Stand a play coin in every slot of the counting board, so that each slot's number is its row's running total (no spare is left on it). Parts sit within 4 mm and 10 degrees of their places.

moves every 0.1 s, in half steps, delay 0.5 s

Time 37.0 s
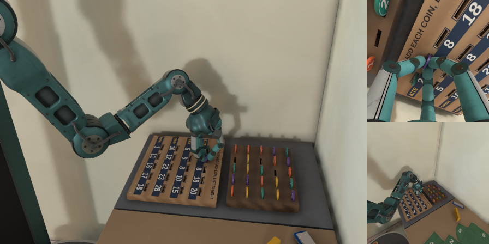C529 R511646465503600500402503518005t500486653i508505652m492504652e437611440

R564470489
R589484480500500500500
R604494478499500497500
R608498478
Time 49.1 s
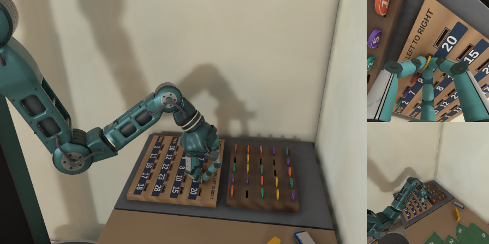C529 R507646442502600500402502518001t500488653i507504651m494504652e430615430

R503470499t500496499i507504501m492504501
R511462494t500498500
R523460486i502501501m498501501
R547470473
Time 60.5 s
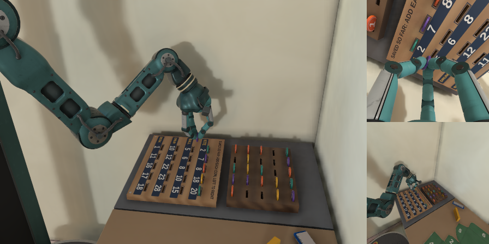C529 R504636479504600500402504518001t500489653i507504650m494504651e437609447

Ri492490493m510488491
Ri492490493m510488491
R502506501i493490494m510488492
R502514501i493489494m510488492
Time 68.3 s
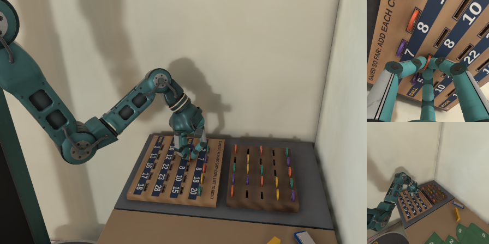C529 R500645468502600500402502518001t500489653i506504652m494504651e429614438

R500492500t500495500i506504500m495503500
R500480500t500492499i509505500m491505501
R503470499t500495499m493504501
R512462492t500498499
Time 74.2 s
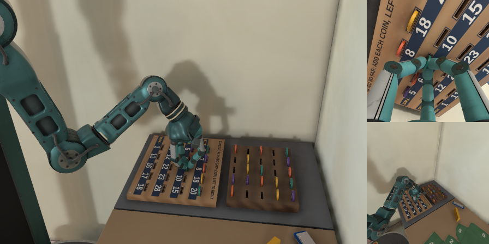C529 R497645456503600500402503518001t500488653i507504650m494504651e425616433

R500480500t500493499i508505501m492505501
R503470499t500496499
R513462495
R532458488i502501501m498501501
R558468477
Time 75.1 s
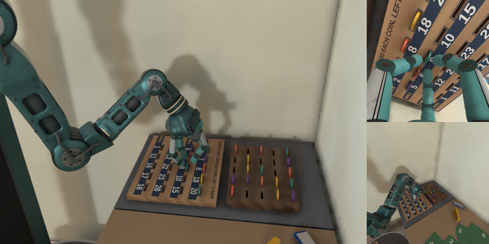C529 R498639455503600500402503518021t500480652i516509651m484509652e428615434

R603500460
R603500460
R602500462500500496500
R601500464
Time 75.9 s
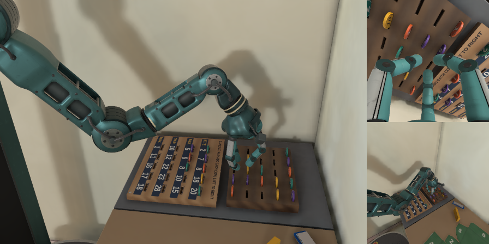C529 R537635441503600499402503518023t500480652i517510652m483510652e457601433

R526510490
R511508496
R502504501499500497500
hold
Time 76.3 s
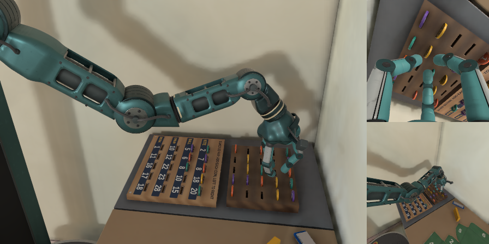C529 R557635433504600499402504518023t500480652i517510652m483510652e472586430

hold
R502514501
R502530501t500502500i498499500m502499500
R500530500t500504500i496498500m504497500
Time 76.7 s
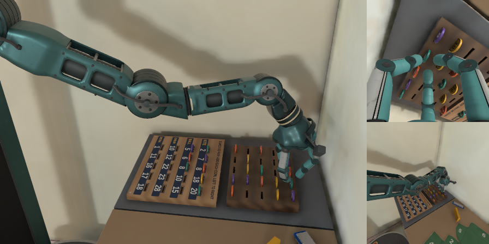C529 R564637430504600499402504518023t500480652i517510652m483510652e478578429

R500520500
R501510498t500504500i496498500m505497500
Rt500504500i496498500m505497500
Rt500504500i496498500m505497500
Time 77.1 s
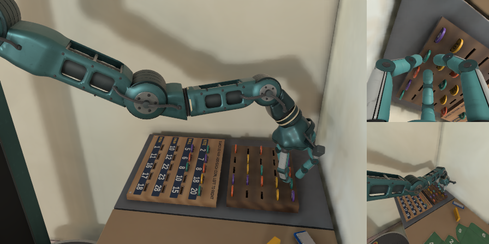C529 R564638431505600499402505518023t500480652i517510652m483510652e478578429

R500498500t500504500i496498500m505497500
R500492500t500500501i496498500m505497499
R500486500t500499500i495497500m500500499
R499478502
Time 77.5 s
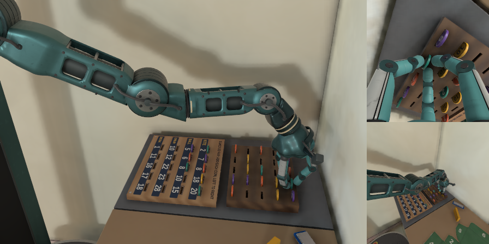C529 R564643431505600499402505518014t500484652i514508652m487507653e478577429

R495474502t500502499m501499499
R481468505t500508497i493496495m509495496
R462466507t500514494i487492491m516491491
R433476512t500517491i482490486m520488486
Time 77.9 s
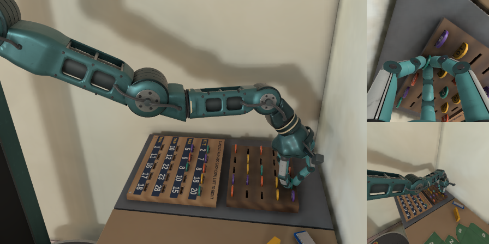C529 R564643431505600499402505518007t500487653i510506653m491505653e478577429

R407488518501500503500m518489487
R393496521
R390500522i483490488
R390502522
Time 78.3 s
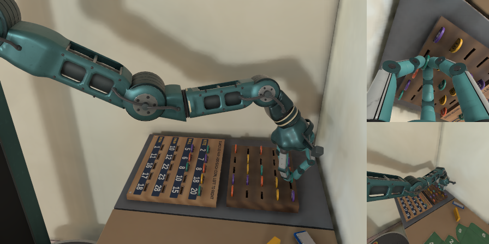C529 R562637431505600499402505518003t500487653i507504653m492504652e476581429

R392502522500500504500
R390502522
R390502522
R393502521
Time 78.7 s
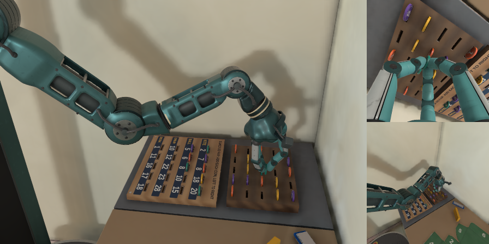C529 R544633434505600500402505517000t500488652i506503652m494503651e462597430

R399506521
R418522517500500504500
R442538512
R471538507
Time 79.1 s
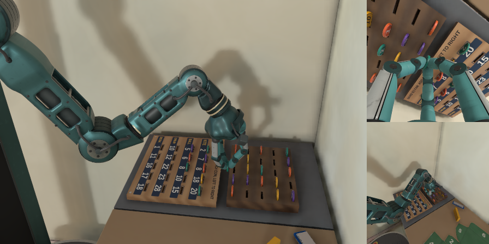C529 R521633439504600500402504517000t500488652i506503652m494503651e444609431

R490530502
R497518501
R500506500
hold
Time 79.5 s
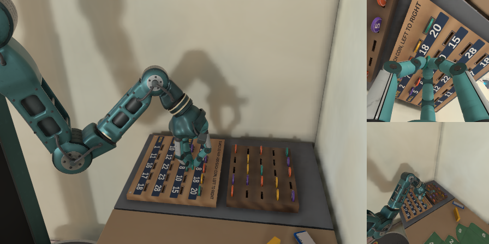C529 R499635443504600500402504518000t500488652i506503652m494503651e428615430

hold
hold
R500506500
R500514500
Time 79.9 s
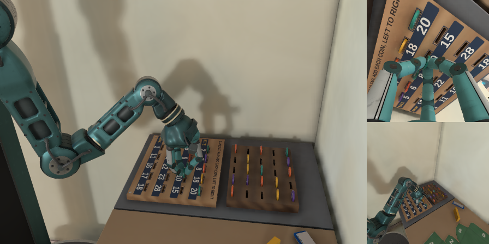C529 R495642444502600500402502517000t500488652i506503652m494503651e422617429

R500518500
R500516500
hold
R500502500
hold
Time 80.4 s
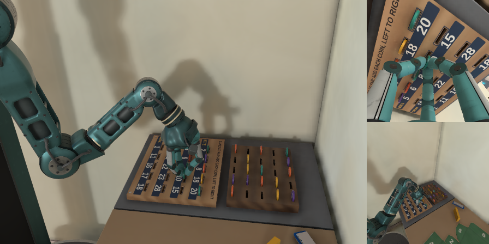C529 R495643444502600500402502517000t500488652i506503652m494503651e422617429

hold
R500502500t500508496i491495494m510495494
Rt500499500i499500500m501500500
Ri501500500m499500500
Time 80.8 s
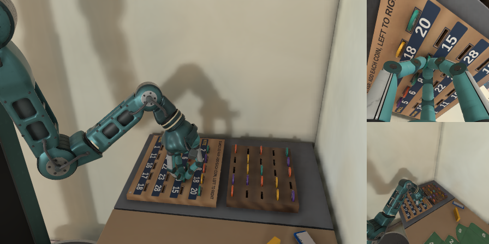C529 R495645444502600500402502518000t500488652i506503652m494503651e420617428

Rt500499500i501501500m499501500
R500496500t500499499i502501499m498501499
R502492501t500498499i502501499m498501499
R502482501t500492499i508505500m490505500
R503470499t500493500i508505501
R513460495t500497500m493504501
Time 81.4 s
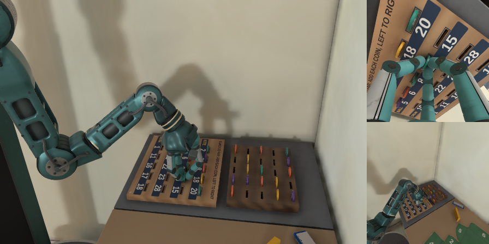C529 R495646444502600500402502517004t500486653i507504652m493504652e420617428

R529458489
R558470477t500502500
R584484467
R598494462
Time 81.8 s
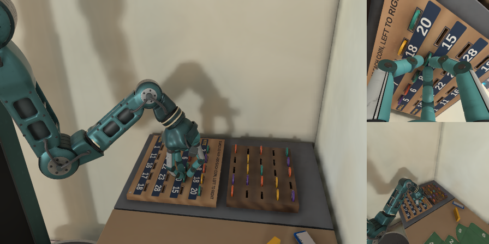C529 R495643444503600500402503517015t500481652i512507651m488507651e421617428

R600498461499500502500
R603500460
R603500460
R603500460501500498500
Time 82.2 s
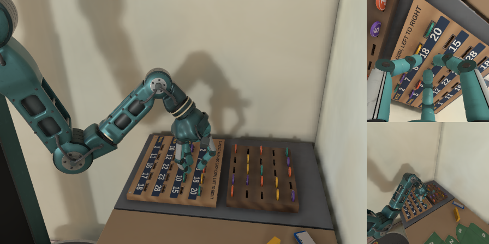C529 R505635440502600500402502518022t500480652i516509652m483510652e430615430

R604500463
R602500462500500500500
R597500464
R584502469
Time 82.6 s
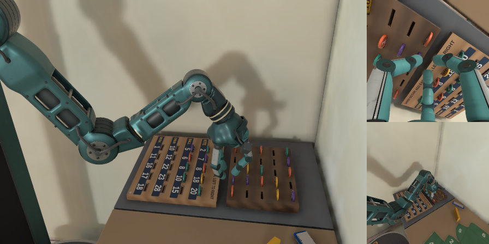C529 R526635432500600499402501517022t500480652i516510652m483510652e448607429

R570506474
R547510483
R526510492
R512508499
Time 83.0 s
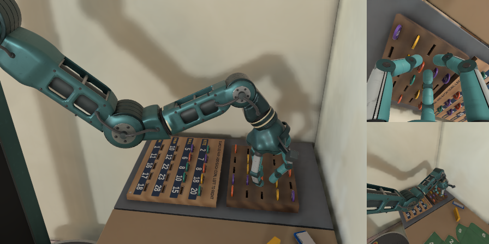C529 R548635424499600500402499517022t500480652i517510652m483510652e465594425

R504504500
hold
hold
R500514500
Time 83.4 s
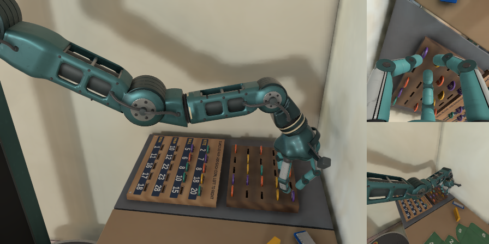C529 R561636419499600500402499517022t500480652i517510652m483510652e477579423

R498528499t500502500i498499500m502499500
R498530499t500504500i496498500m504498500
R500522500i496498500
R500510500t500504500i496497500m504498500
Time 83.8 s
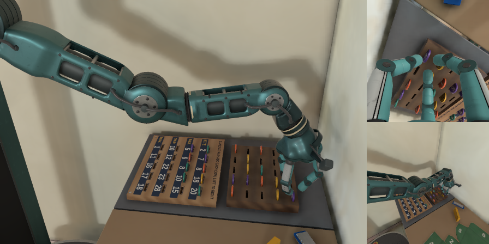C529 R562637419500600500402500517022t500480652i517510652m483510652e479577422

Rt500504500i495497500m504498500
Rt500504500m504498500
R500498500t500504500i495497499m504498500
R500494500t500499500i495497499m504498500
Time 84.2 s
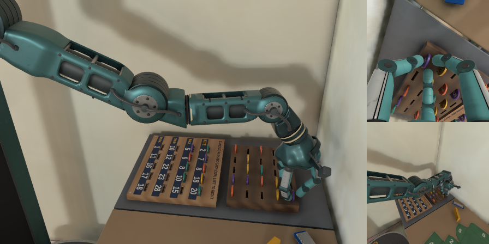C529 R562642419500600500402500517017t500483652i514508653m485508652e479577422

R500486500i499500500m505497500
R500478500m505497500
R497474501t500502499i499499499m501499499
R483468504t500507497i491495495m507496495
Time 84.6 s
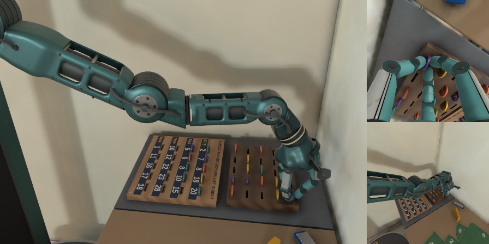C529 R562643419500600500402500517008t500487652i510506653m489506652e479577422

R462466507t500513494i484491490m514492490
R431476513t500515492i481489487m518490487
R407488518
R392498522
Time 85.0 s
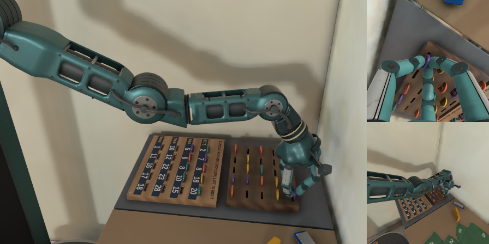C529 R562640419500600500402500517005t500485653i508505653m493504653e478578422

R389500523500500500500
R387502523
R388502521
R388502521
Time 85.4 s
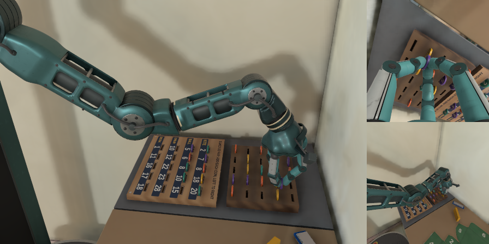C529 R551634421501600500402501517001t500488652i506503652m494503652e471588423

R390502522500500500500
R392504522
R394508521
R416522518
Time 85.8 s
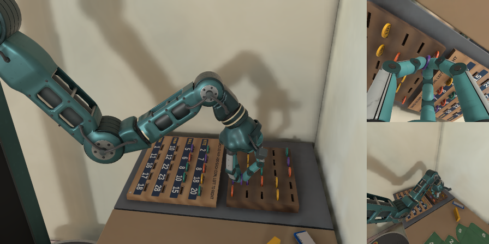C529 R528633425502600500402502517000t500488652i506503652m494503651e452604425

R442538512
R471538507
R490530502
R497518501500500500500
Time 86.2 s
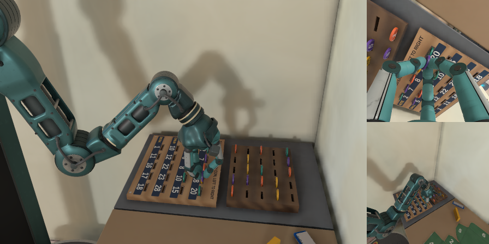C529 R504634430503600500402503517000t500488652i506503652m494503651e433614426

hold
hold
hold
hold
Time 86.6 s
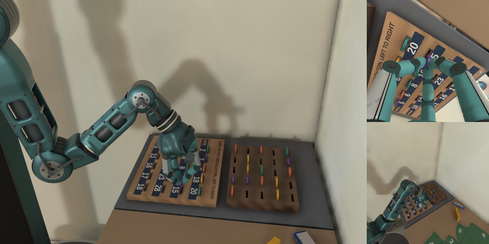C529 R493640432503600500402503517000t500488652i506503652m494503651e419617426

R503506499
R503514499
R500516500
R500514500
R500510500t500514493
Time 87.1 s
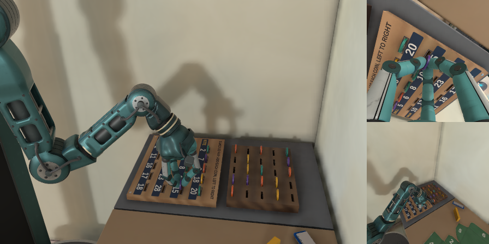C529 R493642432503600500402503517000t500488652i506503652m494503651e418618425

hold
hold
R500500500
Rt500511494i487492491m513493491
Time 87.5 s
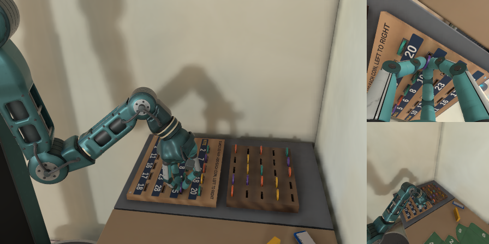C529 R493644432503600500402503518000t500488652i506503651m494503651e417618425

R500502500t500504498i495497497m505497497
Rt500499500i501500500m499500500
R500502500t500499500
Rt500499500i501501500m499501500
R500496500t500498500i502501500m498501500
R500490500t500495500i506504500m494504500
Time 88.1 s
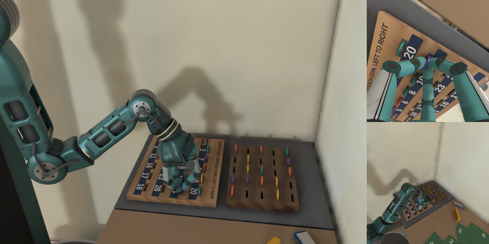C529 R493645432503600500402503517001t500488652i506503651m494503651e416618425

R500480500t500492499i509505500m492505500
R502472501t500495500
R513462506t500499500
R527458514t500502501m497501501
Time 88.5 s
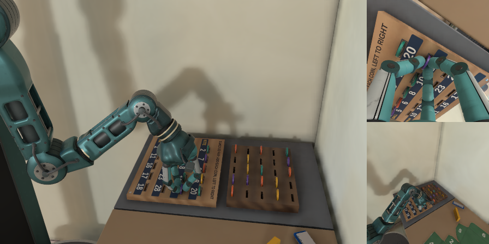C529 R493646432503600500402503517005t500485652i508504652m492504652e416618425

R551470529
R572484540t500501500
R586494549501500503500
R589498550
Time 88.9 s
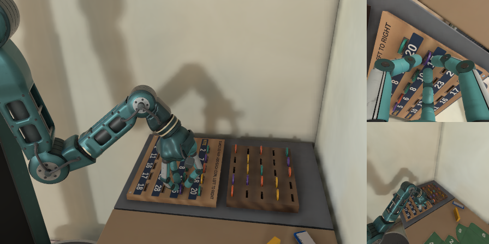C529 R493642432503600500402503517020t500478652i515509652m486508652e418618425

R591500551
R591500551500500500500
R588498549
R584500548
